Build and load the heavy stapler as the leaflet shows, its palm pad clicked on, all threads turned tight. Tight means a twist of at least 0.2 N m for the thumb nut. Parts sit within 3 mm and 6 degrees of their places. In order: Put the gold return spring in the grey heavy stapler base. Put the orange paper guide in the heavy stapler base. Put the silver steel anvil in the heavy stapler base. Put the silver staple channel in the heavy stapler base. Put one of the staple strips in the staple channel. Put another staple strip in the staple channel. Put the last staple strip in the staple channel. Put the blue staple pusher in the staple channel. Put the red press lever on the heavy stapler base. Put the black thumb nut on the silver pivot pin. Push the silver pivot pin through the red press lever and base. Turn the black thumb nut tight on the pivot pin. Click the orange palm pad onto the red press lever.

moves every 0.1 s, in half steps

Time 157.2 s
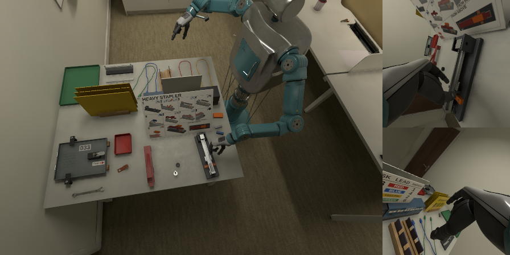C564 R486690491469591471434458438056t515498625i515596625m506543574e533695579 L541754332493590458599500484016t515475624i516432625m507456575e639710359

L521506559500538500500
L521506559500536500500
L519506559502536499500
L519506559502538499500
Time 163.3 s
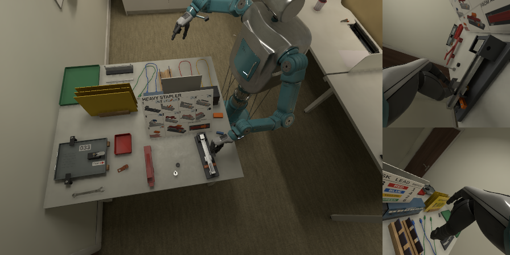C564 R486690491469591472434458438056t515498625i515596625m506543574e533695579 L538752331481586453594530517001t516465624i517442625m507456563e640728376

L457514462502478504500
L475516478501488502500
L490514491499496503500
L497508497
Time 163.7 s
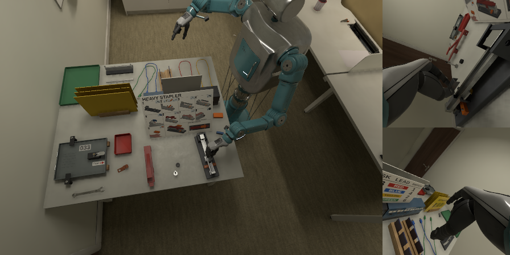C564 R486690491469591471434458438056t515498625i515596625m506543574e533695579 L533755327483586452592531524001t516465624i517442625m507456563e631731379

hold
hold
hold
L500502500
L501504497
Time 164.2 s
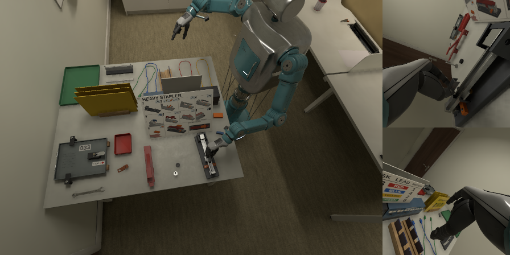C564 R486690491469591471434458438056t515498625i515596625m506543574e533695579 L533755326483586452592532524001t516465624i517442625m507456563e631731379

L501508497
L502510499
L500512500
L500512500501498497500
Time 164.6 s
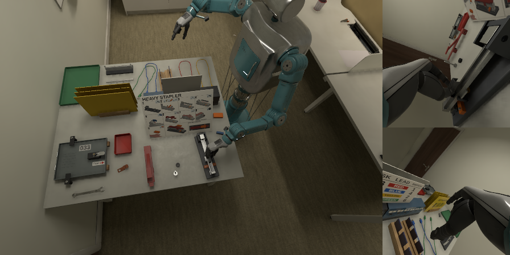C564 R486690491469591471434458438056t515498625i515596625m506543574e533695579 L533758326483586452592531524001t516465624i517442625m507456563e631731380

L500510500
L500510500500500500500
L502510499
L504508500
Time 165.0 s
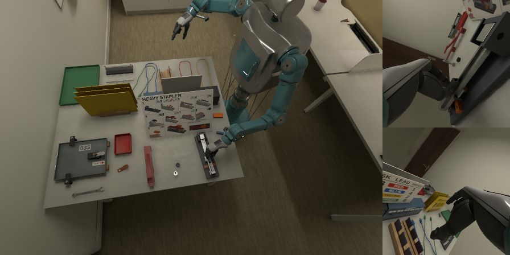C564 R486690491469591471434458438056t515498625i515596625m506543574e533695579 L534760326484586452592531524001t516465624i517442625m507456563e631731380

L504504500500500496500
L503502501503500488500
L497500499507500480500
L493500499507500471500
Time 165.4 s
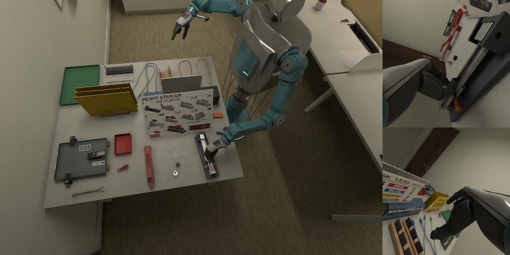C564 R486690491469591471434458438056t515498625i515596625m506543574e533695579 L534760326493589455595520525001t516464624i517441625m507456563e628730378

L490502498508500468500
L490502498509500470500
L492502497506500478500
L496502495
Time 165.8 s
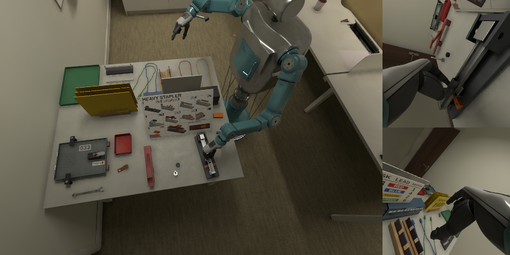C564 R486690491469591471434458438056t515498625i515596625m506543574e533695579 L533761326510590459597501526001t516464624i517441625m507456563e619725374

L499504494501500497500
L500504496
L500504496
hold
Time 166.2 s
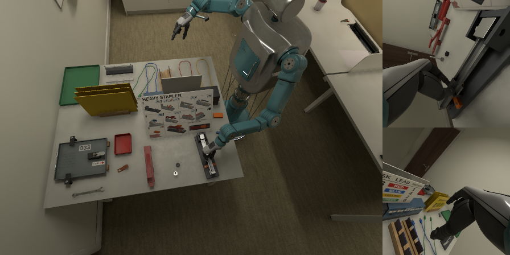C564 R486690491469591471434458438056t515498625i515596625m506543574e533695579 L533762325511591459597500526001t516464624i517441625m507456563e618725374

Lt502491497i501510496m500499500
hold
hold
Lt501495499i501505499
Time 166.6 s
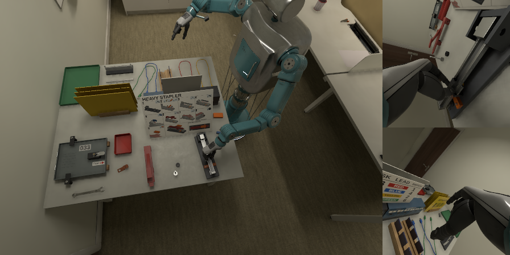C564 R486690491469591471434458438056t515498625i515596625m506543574e533695579 L533762325511591459597500526001t517465624i516442625m507455563e618725374

Lt500499500i501500500m500501500
Lt500501500i500499500
Lt500501500i500498500
Lt500502500i500498500
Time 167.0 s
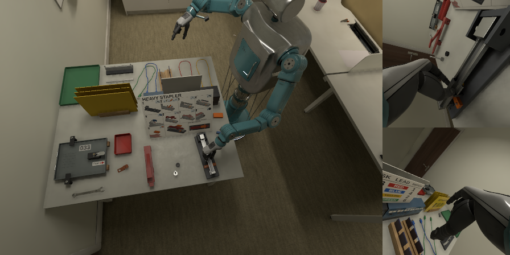C564 R486690491469591471434458438056t515498625i515596625m506543574e533695579 L533762325511591459597500526004t516466624i516439625m507456563e618725374

Lt500503500i500497500
Lt500504500i499496500
Li499497500
Li500499500m500500501
Lm500501506
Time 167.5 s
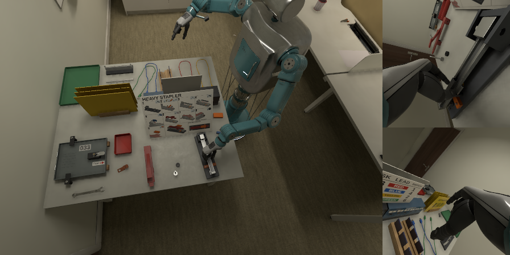C564 R486690491469591471434458438056t515498625i515596625m506543574e533695579 L533762325511591459597500526009t516470624i516436625m507456563e618725374

Lt499501500i499500500m500501508
Lm499500508
hold
Lm500500502
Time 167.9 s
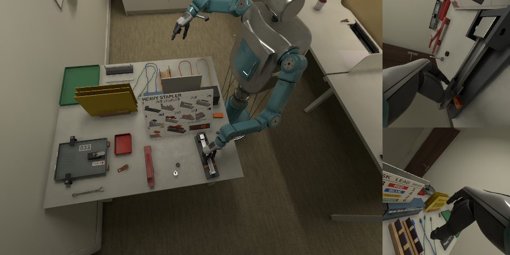C564 R486690491469591471434458438056t515498625i515596625m506543574e533695579 L533762325511591459597500526010t516471624i515436625m506457571e618725374

Lm500500502
R497506503503498501500t500505500i500495500 L500494500m500500502
R491516508505494502500t500511500i500489500 L500484500
R480532515510490502500t500511500i500488500 L500468504501500502500
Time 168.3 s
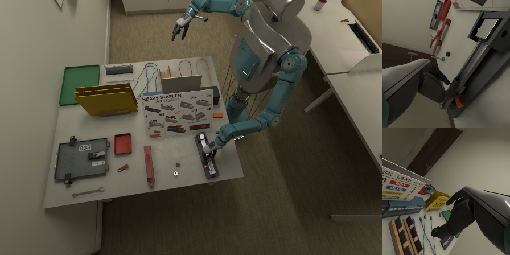C564 R484692492469591473436459435046t515505625i515588625m506543574e534694580 L533759325511591459597500526010t515471624i515436625m506457574e618724374

R471550523516484506500t500511500i500489500 L501450513503502503500
R463564529520478507500t500510500i500489500 L500434526505504507500
R459572535523474508500t500510500i500488500 L501424543507506510500
R457576536524474509500t500509500i500488500 L502422556510508513500
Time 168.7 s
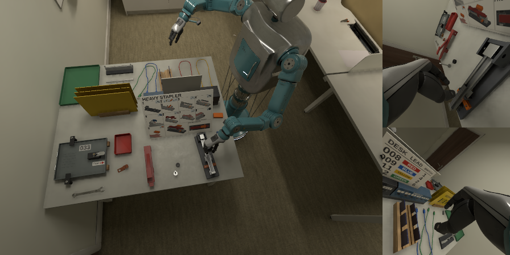C564 R476706499468593482450467420027t515517625i515574626m506543574e538693585 L533745332503593462597505522010t515471624i515436625m506457574e620723372

R457576536524474509500t500509500i500494500 L504420564513510516500e510504502
R456576534525474509500t500499500 L504422566514512518500e504506505
R457576536525474509500t501504499i501493499m500500499 L503422568514512518500
R457576536524474509500t500502500i500498500m499500500 L501420569514510518500
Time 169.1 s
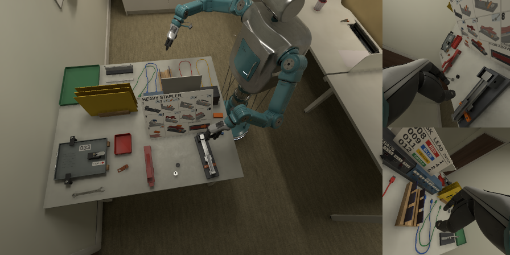C564 R467723507465593492469480407018t515522624i515567625m506543574e538695584 L533728347488595472597517515010t515471624i515436625m506457574e621724373

R456574534524474509500t500504499i500497499 L501420569514510518500
R458572533525476509500t501508498i501493498m500500498 L501420567514512518500
R461570532524476509500t500501500i499500500m501500500 L503422566514512518500
R468558527518480507500t500504500i500497500m500500499 L503420566514510518500
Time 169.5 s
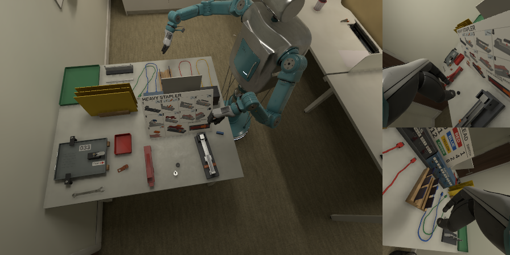C564 R458738514460592501487495401012t516527624i515564625m507543573e536699580 L533710362473595483595529510010t515471624i515436625m506457574e618724373

R478540520513486505500t500508499i501494499m500500497 L501420569514510518500
R488522512508492503500t500499501i500503501m500500501 L502424565513510516500
R495508504505498502500i499506501 L502428560513510516500
L502440549510510513500
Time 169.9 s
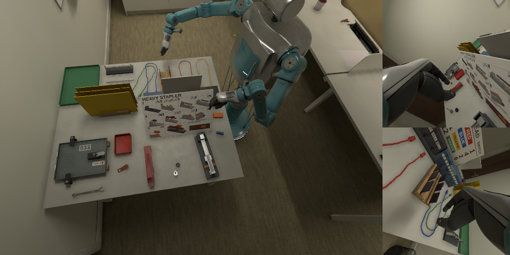C564 R455742516458591504492500400013t515527624i515566625m507543574e534700577 L533694376461592494592539506010t515471624i515436625m506457574e610721373

R500500500500500500500 L501458537508506509500
R500500500 L501478522504504505500
hold
L500498500
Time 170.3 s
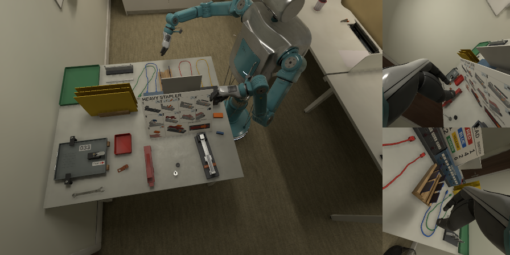C564 R455742516458591503492500400015t515526625i515568626m507543574e534700577 L533690380458591498591542504010t515471624i515436625m506457574e606720374

hold
hold
B499498500
B496490499
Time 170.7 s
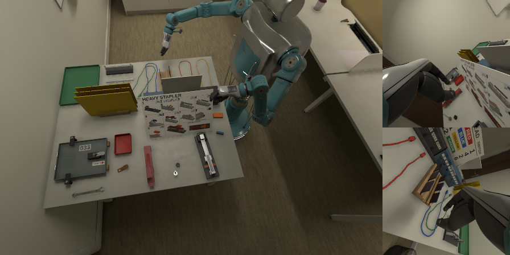C564 R455742517458591504492500400015t515526625i515568626m507543574e534700577 L533690380458591498591542505010t515471624i515436625m506457574e606720374

B491480497
B486469495
B482460494
B479453493
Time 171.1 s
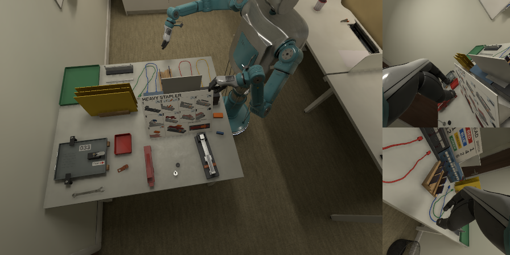C564 R456742536458591504490500400015t515526625i515568626m507543574e536700593 L532690398458591498591542503010t515471624i515436625m506457574e605720388

B477447493
B475444492
B474442492
B475443492
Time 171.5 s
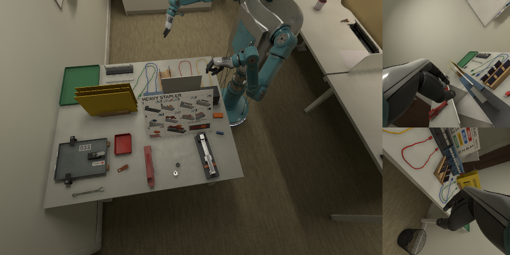C564 R458742568458591505488500401015t515526625i515568626m507543574e539700622 L530690429458591499591542501010t515471624i515436625m506457574e603720416

B476445492
B478450493
B480456494
B484464495
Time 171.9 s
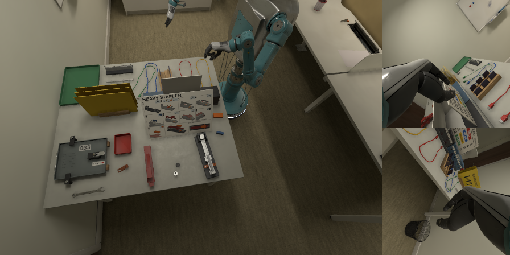C564 R461742596458591506486500401015t515526625i515568626m507543574e543700649 L529690454458591500591542499010t515471624i515436625m506457574e602720441

B488473496
B492482497
hold
B500498503
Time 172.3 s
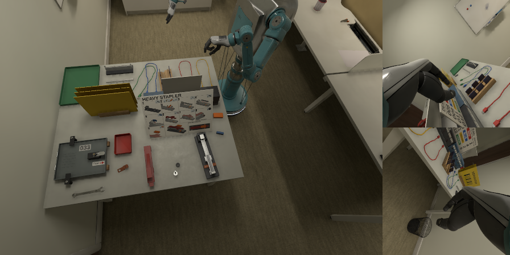C564 R461742604458591506485500401015t515526625i515568626m507543574e544700659 L529689462458591500591542498010t515471624i515436625m506457574e602720451

B500496510
B499491517
B498487523
B498484530
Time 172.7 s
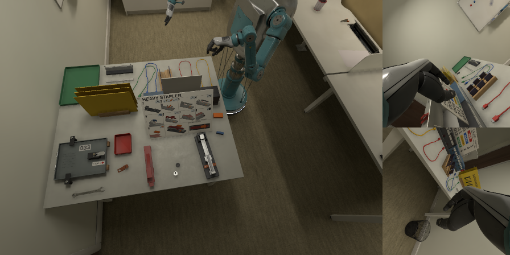C564 R458742598458591504491500400015t515526625i515568626m507543574e539700658 L534690461458591498591542504010t515471624i515436625m506457574e606720453

B498480537
B497477543
B497474549
B497472554
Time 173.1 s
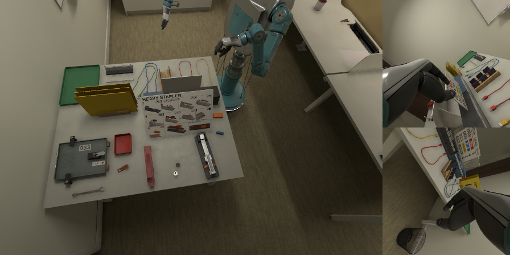C564 R451742584458591498505500400015t515526625i515568626m507543574e524700656 L546690459459591492589542516010t515471624i515436625m506457574e618720461

B497469559
B497466564
B497464568
B497462572
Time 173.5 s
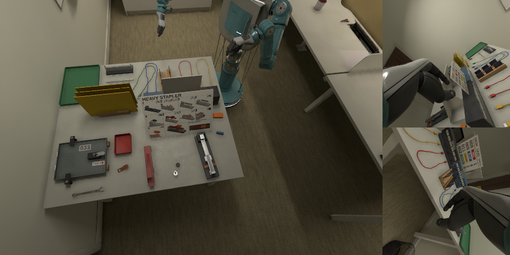C564 R445742564459591489525500403015t515526625i515568626m507543574e502700648 L563690460461591484584542534010t515471624i515436625m506457574e633720477

B497461575
B498460577
B498459579
B497458581
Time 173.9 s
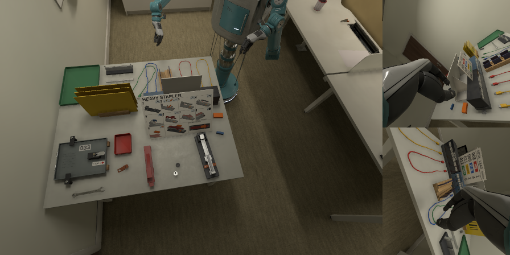C564 R443742537463591480548500412015t515526625i515568626m507543574e478700634 L583690466466591475573542554010t515471624i515436625m506457574e646720498

B497457581
B497457581
B497458581
B497458580
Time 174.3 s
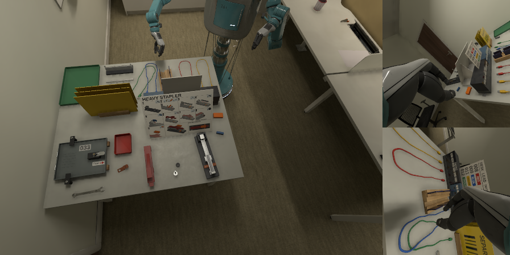C564 R448742510469591471569500427015t515526625i515568626m507543574e457700613 L601690477474591467557542570010t515471624i515436625m506457574e654720524

B497459578
B497461575
B497462572
B497464569
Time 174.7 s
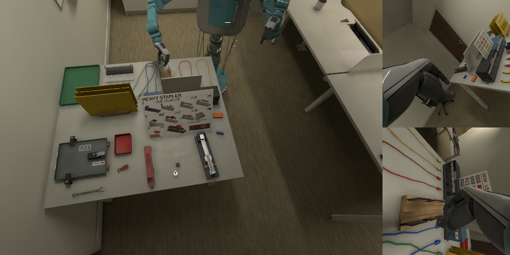C564 R458742488477591465584500445015t515526625i515568626m507543574e443700589 L615690490482591462539542582010t515471624i515436625m506457574e656720549

B497466565
B497468560
B497471555
B498474550
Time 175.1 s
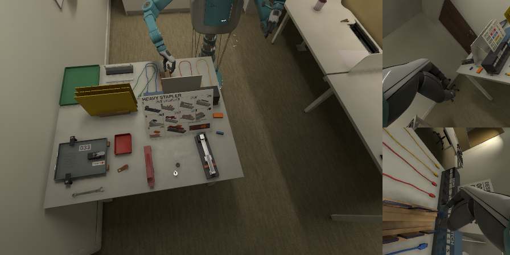C564 R469742472484591461592500462015t515526625i515568626m507543574e436700568 L623690503489591459524542588010t515471624i515436625m506457574e652720569

B498477544
B498480538
B498484532
B498487525
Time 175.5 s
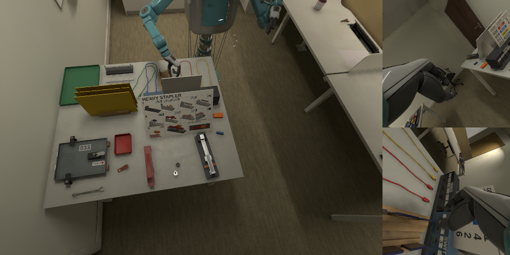C564 R478742463488591460596500472015t515526625i515568626m507543574e434700554 L627690512494591458514542590010t515471624i515436625m506457574e648720582

B499491518
B499494511
hold
B500495500
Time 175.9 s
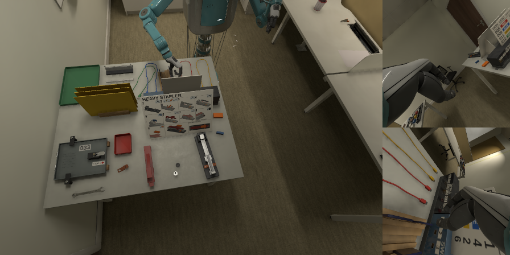C564 R480742461489591459597500475015t515526625i515568626m507543574e434700549 L628690514495591458511542590010t515471624i515436625m506457574e647720585

B501488498
B501478497
L493500499500500500500 B502469496
B502461495
